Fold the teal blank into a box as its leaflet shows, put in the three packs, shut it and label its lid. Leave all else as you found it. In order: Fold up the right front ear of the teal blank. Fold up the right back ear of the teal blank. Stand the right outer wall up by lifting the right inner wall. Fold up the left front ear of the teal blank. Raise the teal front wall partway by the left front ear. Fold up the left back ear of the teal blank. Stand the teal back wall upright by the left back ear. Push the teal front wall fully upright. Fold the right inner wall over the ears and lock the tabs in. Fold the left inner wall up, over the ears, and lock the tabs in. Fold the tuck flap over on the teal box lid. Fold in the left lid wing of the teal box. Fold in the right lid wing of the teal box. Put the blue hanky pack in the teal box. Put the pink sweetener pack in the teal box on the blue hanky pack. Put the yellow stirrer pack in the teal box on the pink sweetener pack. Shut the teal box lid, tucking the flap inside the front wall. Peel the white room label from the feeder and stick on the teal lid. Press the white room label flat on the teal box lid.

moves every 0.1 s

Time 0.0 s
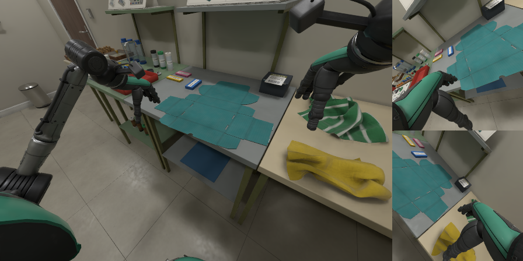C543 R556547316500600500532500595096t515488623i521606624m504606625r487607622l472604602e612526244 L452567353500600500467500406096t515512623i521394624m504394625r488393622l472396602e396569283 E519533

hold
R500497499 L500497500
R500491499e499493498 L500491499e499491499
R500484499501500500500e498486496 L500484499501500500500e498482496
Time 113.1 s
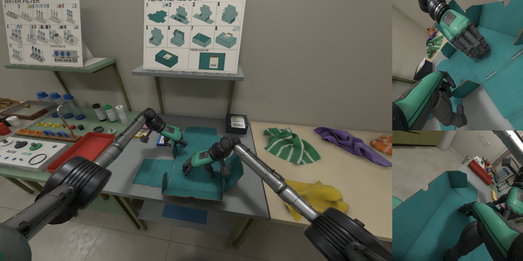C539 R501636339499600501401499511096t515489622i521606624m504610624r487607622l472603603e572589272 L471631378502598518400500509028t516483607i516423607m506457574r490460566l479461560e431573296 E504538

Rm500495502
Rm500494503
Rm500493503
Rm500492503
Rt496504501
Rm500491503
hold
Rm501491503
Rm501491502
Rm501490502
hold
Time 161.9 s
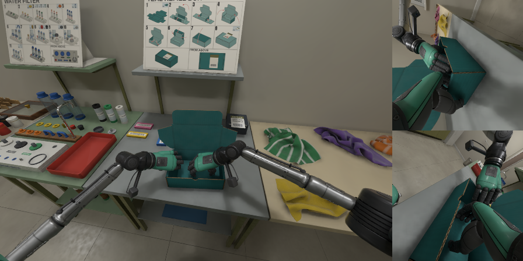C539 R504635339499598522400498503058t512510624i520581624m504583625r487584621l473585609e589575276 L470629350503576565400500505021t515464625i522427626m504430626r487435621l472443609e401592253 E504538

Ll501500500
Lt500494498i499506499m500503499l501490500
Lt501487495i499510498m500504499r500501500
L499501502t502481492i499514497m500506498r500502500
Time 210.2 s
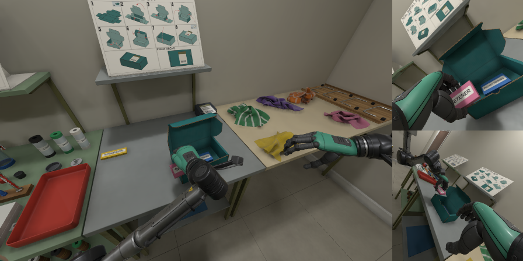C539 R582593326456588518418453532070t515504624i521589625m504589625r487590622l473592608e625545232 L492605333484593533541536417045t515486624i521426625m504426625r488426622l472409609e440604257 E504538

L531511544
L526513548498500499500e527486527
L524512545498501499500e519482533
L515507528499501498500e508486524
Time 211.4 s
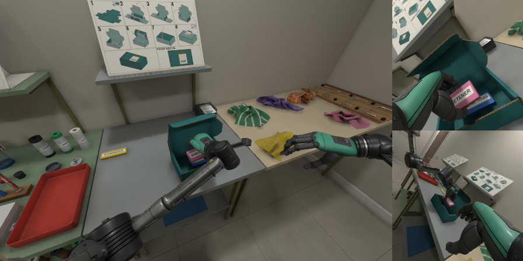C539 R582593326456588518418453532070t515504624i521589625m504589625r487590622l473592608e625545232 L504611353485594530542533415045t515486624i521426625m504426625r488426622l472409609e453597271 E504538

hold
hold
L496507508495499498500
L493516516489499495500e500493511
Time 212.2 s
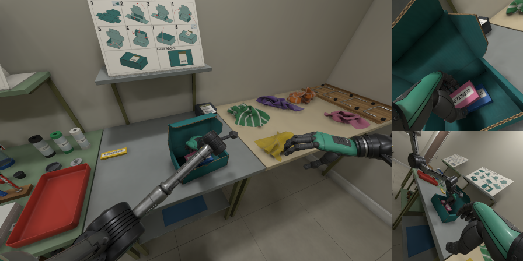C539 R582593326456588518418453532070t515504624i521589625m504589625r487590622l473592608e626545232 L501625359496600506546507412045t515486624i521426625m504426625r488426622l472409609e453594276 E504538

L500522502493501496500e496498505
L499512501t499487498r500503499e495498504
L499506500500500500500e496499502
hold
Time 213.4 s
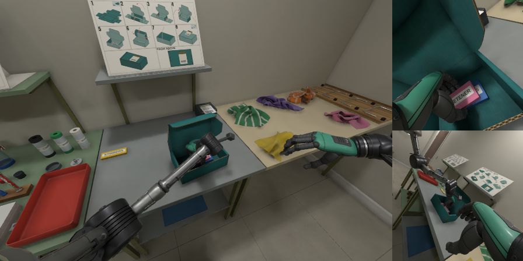C539 R582593326456588518418453532070t515504624i521589625m504589625r487590622l473592608e625545232 L501630360499600502546503411047t515488624i521425625m504426625r487426621l472409609e451593278 E504538

L500493499501500501500t500501500i500498500m500498500r500498500l500498499
L501474495507500503500t500501500i500497500m500497500r500497500l500497499
L501457490514500507500t500502500i500497500m500497500r500497500l500496499
L500455478517500509500t500504500i500493500m500492500r500491500l500494498
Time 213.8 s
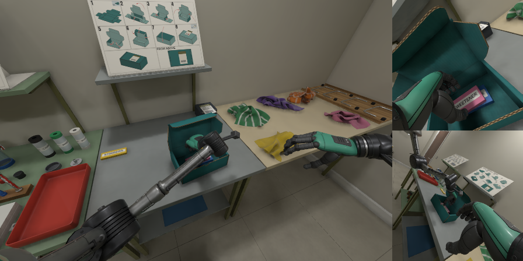C539 R582593326456588518418453532070t515504624i521589625m504589625r487590622l473592608e625545232 L501618357492598516545518413053t515489624i521422625m504422625r487423621l473407608e450593277 E504538

L497462467517500509500t500502500l500497499
L490474457514500507500l500499500e478510487
L483485452511500506500t500499500l500502501e471511483
L476493451509500505500i500499500l500503501e468512478
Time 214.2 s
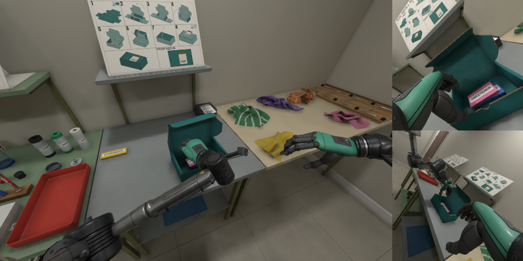C539 R582593326456588518418452532070t515504624i521589625m504589625r487590622l473592608e625545232 L496607340483592535542539418059t515491624i521417625m504416625r487416621l472406607e441597272 E504538

L470497454506500504500l500504501e469515466
L459500466501500501500l500504501e471516454
L450501480496500498500l500504501e472513449
L445503496492500497500l500504501e476508454
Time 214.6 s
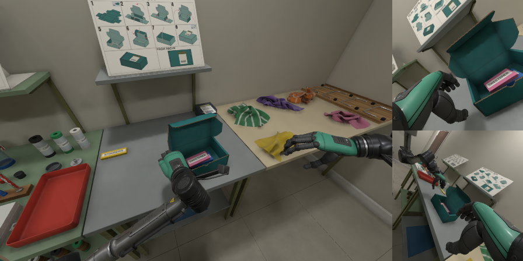C539 R582593326456588518418452532070t515504624i521589625m504589625r487590622l473592608e625545232 L478607328484592535542538418059t515490624i521416625m504416625r487416621l472412609e427603254 E504538

L443505508491500497500e475501470
L445508516491501497500l500501500e470494485
L448509521492502497500e469490493
L449510524492502497500e472488497
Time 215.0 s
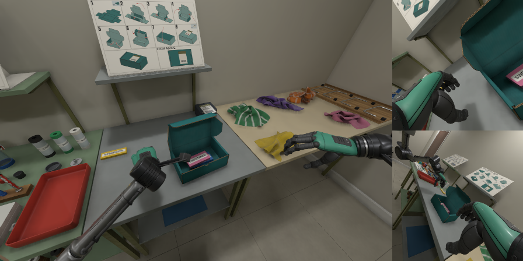C539 R582593326456588518418453532070t515504624i521589625m504589625r487590622l473592608e626545232 L455611335489597522541525412059t515490624i521416625m504416625r487416621l472413609e415602245 E504538

L450511526492502497500e476488500
L451511526492502497500e479489503
L452511527492502496500e481489506
L452512527492502496500e483489509
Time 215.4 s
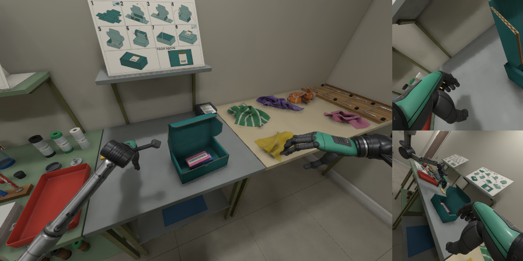C539 R582593326456588518418453532070t515504624i521589625m504589625r487590622l473592608e625545232 L434616346495599510540511409059t515490624i521416625m504416625r487416621l472413609e406597246 E504538

L451511528493502497500
L452509529496502498500
L454508529500502500500
L455507530504502502500
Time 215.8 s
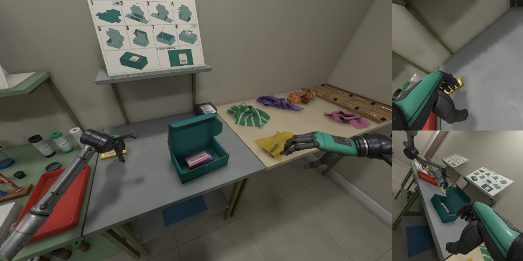C539 R582593326456588518418453532070t515504624i521589625m504589625r487590622l473592608e626545232 L413620358498600506537506407059t515490624i521416625m504416625r487416621l472413609e401592251 E504538

L456506532507501503500
L456505533508501503500
L459505530508501503500
L475503519
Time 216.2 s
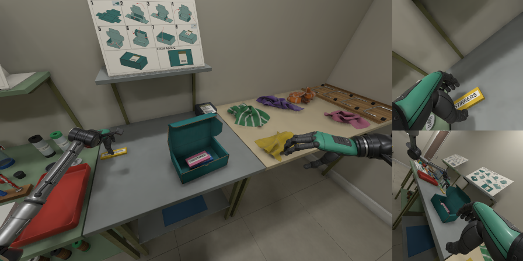C539 R582593326456588518418453532070t515504624i521589625m504589625r487590622l473592608e626545232 L395622371495599516535516408059t515490624i521416625m504416625r487416621l472413609e399588256 E504538

L492501506503500502500
hold
hold
L501500500
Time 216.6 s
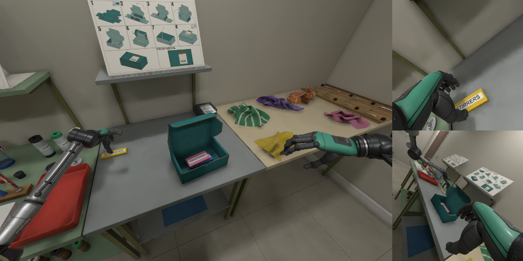C539 R582593326456588518418453532070t515504624i521589625m504589625r487590622l473592608e625545232 L394622372493598517535519408059t515490624i521416625m504416625r487416621l472413609e398588257 E504538

hold
L500508501497500499500
L501522501491500497500
L501528501489500496500
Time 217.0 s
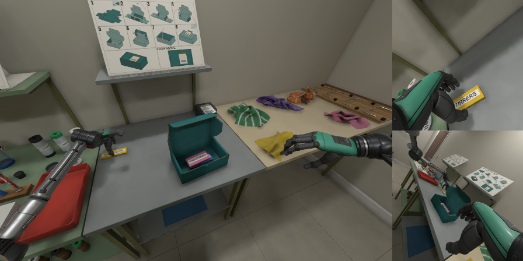C539 R582593326456588518418453532070t515504624i521589625m504589625r487590622l473592608e626545232 L394627372495599511536512407059t515490624i521416625m504416625r487416621l472413609e400588259 E504538

L500524502491500496500
L500518501495500498500
L500512500498500499500
L500507499
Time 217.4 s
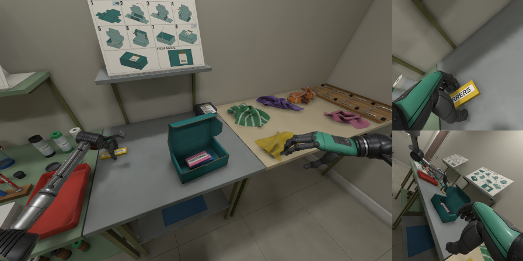C539 R582593326456588518418453532070t515504624i521589625m504589625r487590622l473592608e625545232 L394635372499600502536503407060t515490624i521416625m504416625r487416621l472413609e402588263 E504538

hold
hold
hold
L500501500t500497500i500503500m500503500r500503500l500503500
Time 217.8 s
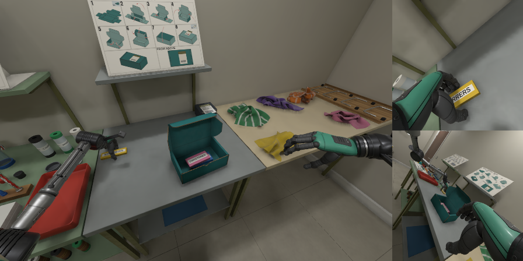C539 R582593326456588518418453532070t515504624i521589625m504589625r487590622l473592608e625545232 L394635372500600502536502407059t515490624i521416625m504416625r487416621l472413609e402588263 E504538

L500500500t500495500i500505500m500505500r500505500l500505500
Lt500495500i500505500m500505500r500505500l500505500
Lt500495500i500505500m500505500r500505500l500505500
Lt500495500i500505500m500505500r500505500l500505500
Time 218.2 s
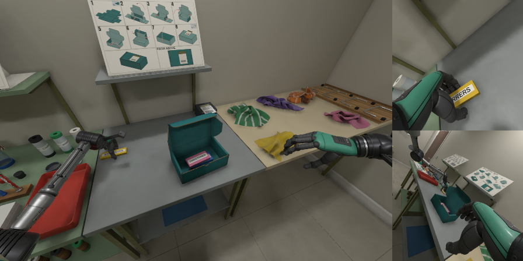C539 R582593326456588518418453532070t515504624i521589625m504589625r487590622l473592608e625545232 L395635372499600502536502407050t515486624i521422625m504422625r487421621l472420609e402588263 E504538

Li500505500m500505500r500505500l500505500
L500500500t500496500i500505500m500505500r500505500l500505500
Lt500496500i500505500m500505500r500505500l500505500
Lt500496500i500505500m500505500r500505500l500505500
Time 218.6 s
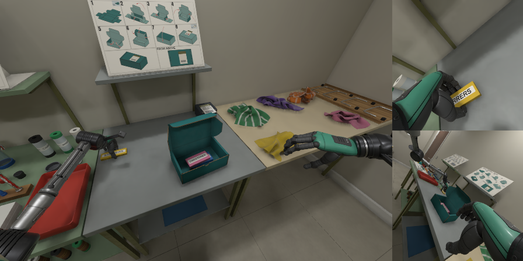C539 R582593326456588518418453532070t515504624i521589625m504589625r487590622l473592608e626545232 L395635372499600502536502407039t515482624i521429626m504429626r487429621l472427609e402588263 E504538

Lt500495500i500505500m500505500r500505500l500505500
Lt500499500i500501500m500501500r500505500l500505500
Lt500495499i500502499m500501499r500501500l500504500
Lt501490499i500504499m500502499r500501500
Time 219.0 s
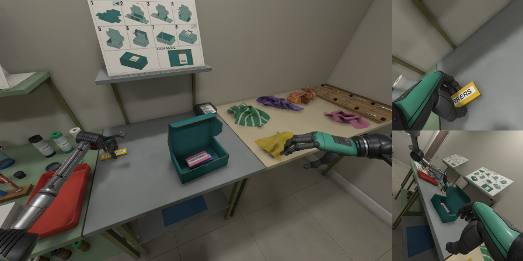C539 R582593326456588518418453532070t515504624i521589625m504589625r487590622l473592608e626545232 L395635372499600502536502407037t515482624i521430625m504430625r487431622l472433609e402588263 E504538

Lt501486498i500506499
Lt501487498r500502499
Lt500487498i500507499m501504499l500502500
L501492499i500508498m501505499
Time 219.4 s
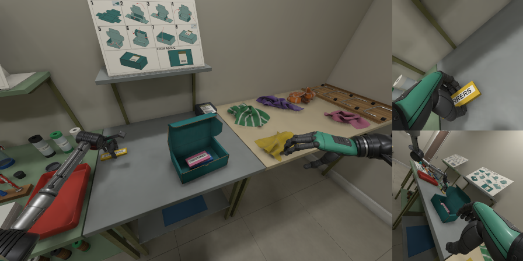C539 R582593326456588518418453532070t515504624i521589625m504589625r487590622l473592608e626545232 L395635372499600502536502407035t515481624i521431626m504430625r487431621l472434609e402588263 E504538

L503477498
L512470491m500504499
L528474479e493502484
L540482469500499500500e496506479
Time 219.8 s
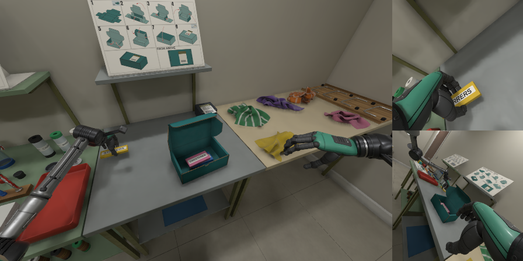C539 R582593326456588518418453532070t515504624i521589625m504589625r487590622l473592608e626545232 L403624366499600503536503407035t515481624i521431625m504431625r487431621l472435609e400588259 E504538

L545486466
L546487467500499500500
L547488469502498501500
L548488470505498502500
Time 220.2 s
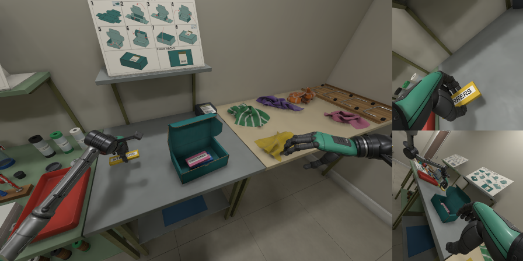C539 R582593326456588518418453532070t515504624i521589625m504589625r487590622l473592608e626545232 L423619352497600506538506408035t515481624i521431625m504431625r487431621l472435609e401592251 E504538

L550488470507498503500
L551488470508498503500
L550488471508498503500
L550488472508498503500e518511496
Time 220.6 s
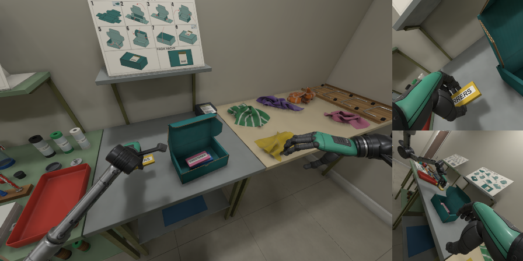C539 R582593326456588518418453532070t515504624i521589625m504589625r487590622l473592608e625545232 L444613340492598518540519410035t515481624i521431625m504431625r487431621l472435609e407597245 E504538

L550488472507498503500e520511500
L551489473508498504500e525511503
L552490476508498504500e530512505
L554492481508499504500e535511509
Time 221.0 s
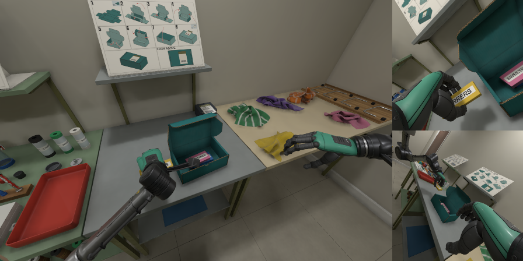C539 R582593326456588518418453532070t515504624i521589625m504589625r487590622l473592608e626545232 L466608330486595529541533415035t515481624i521431625m504431625r487431621l472435609e417602246 E504538

L556494487509499504500e538509512
L555497497508500503500e544508511
L553499511505500502500e548504514
L547503526e547499522
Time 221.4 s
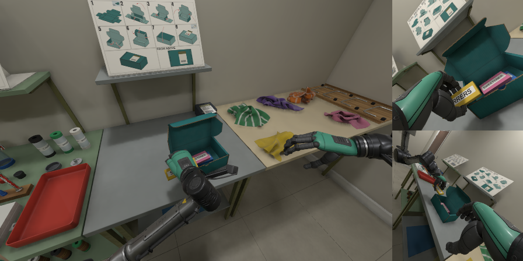C539 R582593326456588518418453532070t515504624i521589625m504589625r487590622l473592608e625545232 L489607331481590538540543419035t515481624i521431625m504431625r487431621l472435609e436605251 E504538

L538504539497500498500e542492528
L531507547494500497500e536488532
L528507550493501496500e527480541
L521506540495501497500e515480537
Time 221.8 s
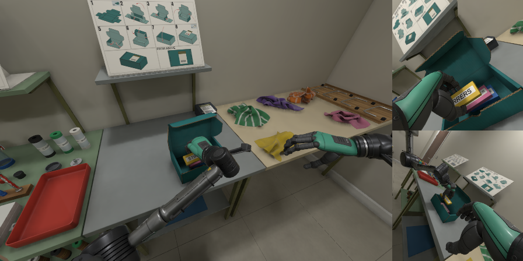C539 R582593326456588518418453532070t515504624i521589625m504589625r487590622l473592608e625545232 L502610350484594531541535416035t515481624i521431625m504431625r487431621l472435609e452600265 E504538

L509502520498500498500e505488520
hold
hold
hold
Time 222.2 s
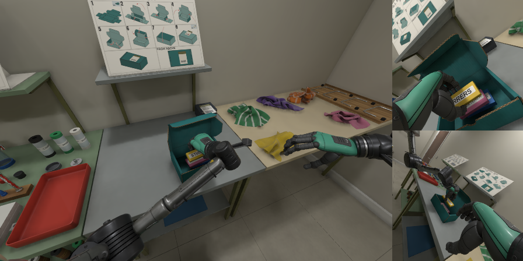C539 R582593326456588518418453532070t515504624i521589625m504589625r487590622l473592608e626545232 L504611353485594530542534416035t515481624i521431625m504431625r487431621l472435609e453597271 E504538

hold
L496508509495500497500e497496508
L493515517489499494500e496492514
L493519518487499493500t499487498i499506499r501501500e499492513
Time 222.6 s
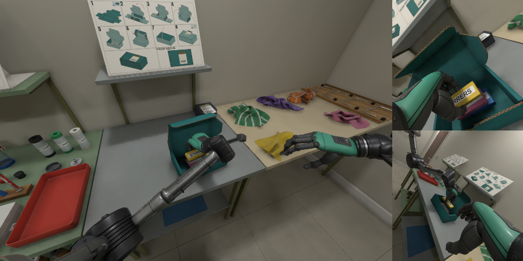C539 R582593326456588518418453532070t515504624i521589625m504589625r487590622l473592608e625545232 L502615357490597520544523413035t515481624i521431625m504431625r487431621l472435609e452595273 E504538

L494521514488499493500e502494508
L496523509488500494500e500495508
L497523505489500494500e497494509
L498518503493500496500e496496506
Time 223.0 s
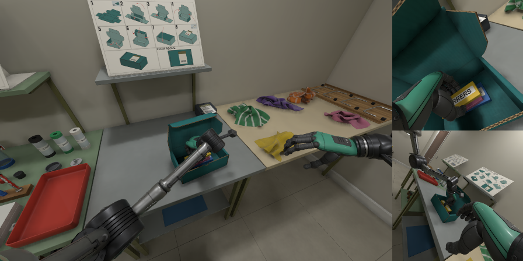C539 R582593326456588518418453532070t515504624i521589625m504589625r487590622l473592608e625545232 L501625360498600503546504411035t515481624i521431626m504431626r488431622l472435609e452593277 E504538

L499511502
L500506500
hold
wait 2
L499501499t500490498i500505499m500503499
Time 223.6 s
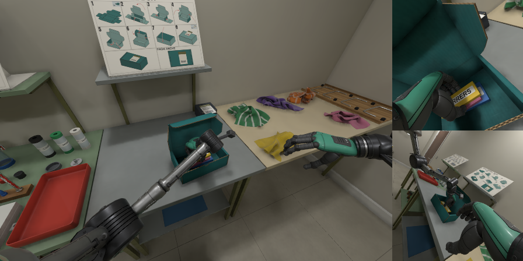C539 R582593326456588518418453532070t515504624i521589625m504589625r487590622l473592608e625545232 L501627360499600503546503411035t514481624i521431626m504431626r488431622l472435609e452593278 E504538

L499500499t500497500i500502500m500501500r500501500
L499498500t500501500i500499500m500499500r500499500l500499500
L500494499501500501500t500501500i500499500m500499500r500498500l500498500
L501481495507500504500t500501500i500498500m500498500r500498500l500497500
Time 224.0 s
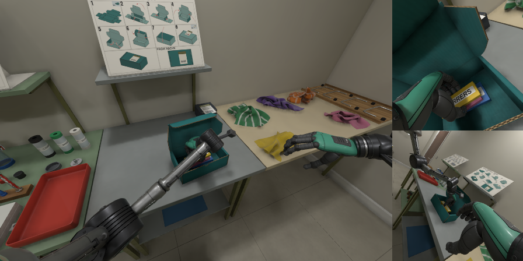C539 R582593326456588518418453532070t515504624i521589625m504589625r487590622l473592608e625545232 L501625360498600504546505411039t515483625i521429626m504429626r488429622l472434609e452593278 E504538

L501469489514500507500t500502500i500497500m500497500r500497500l500497500
L499464477517500509500t500505500i500493500m500493500r500493500l500493500
L496466467516500509500t500507500i500490500m500490500r500490500l501487500
L487474459511505506500t500504500l500485500
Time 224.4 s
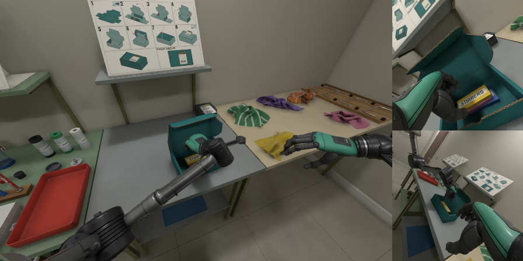C539 R582593326456588518418453532070t515504624i521589625m504589625r487590622l473592608e625545232 L499610350487595527543530415053t514488625i521420626m504420626r488420622l473423609e447595274 E504538

L477483455504510502500e456512480
L468491454500514500500e446509476
L464494457498515500500e442504473
L467496468496517501500e446497476
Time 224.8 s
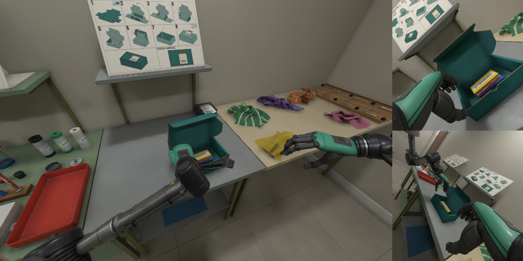C539 R582593326456588518418452532070t515504624i521589625m504589625r487590622l473592608e626545232 L488606333491595530527531409056t514489625i521418626m504418626r488418622l472416609e426599264 E504538

L473497481495518501500e450490481
L476499489495519501500e453484485
L476499493494519501500
L476500495494519501500
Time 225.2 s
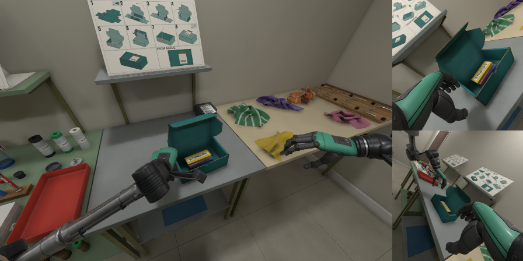C539 R582593326456588518418452532070t515504624i521589625m504589625r487590622l473592608e625545232 L476606327499597523497523403056t514489625i521418626m504418626r488418622l472416609e405593257 E504538

L475499496495519501500
L475499496495519501500
L476499497494519501500
L478499500494519501500
